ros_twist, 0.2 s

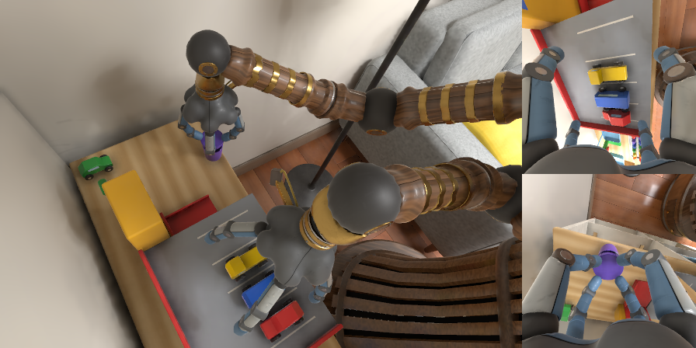R 761 -228 819, 0 0 -100, -26 97 0, 43, tips 0 -32 177, 33 0 178, 0 31 177, -33 -2 178. L 557 89 956, 26 18 -95, -14 -97 -22, 195, tips 0 110 179, 110 0 179, 0 -110 179, -110 0 179. Camera 601 217 1569, 1 -45 -89, -96 -24 11

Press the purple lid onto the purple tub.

right_twist: {linear: {x: -0.002, y: 0.000, z: -0.046}, angular: {x: 0.00, y: 0.00, z: 0.00}}
right_gripper: {position: 0.028}
right_thumb: {thumb_x: 0.000, thumb_y: 0.000, thumb_z: 0.000}
right_index: {index_x: 0.000, index_y: 0.000, index_z: 0.000}
right_middle: {middle_x: 0.000, middle_y: 0.000, middle_z: 0.000}
right_ring: {ring_x: 0.000, ring_y: 0.000, ring_z: 0.000}
left_twist: {linear: {x: 0.000, y: 0.000, z: 0.000}, angular: {x: 0.00, y: 0.00, z: 0.00}}
left_gripper: {position: 0.195}
left_thumb: {thumb_x: 0.000, thumb_y: 0.000, thumb_z: 0.000}
left_index: {index_x: 0.000, index_y: 0.000, index_z: 0.000}
left_middle: {middle_x: 0.000, middle_y: 0.000, middle_z: 0.000}
left_ring: {ring_x: 0.000, ring_y: 0.000, ring_z: 0.000}
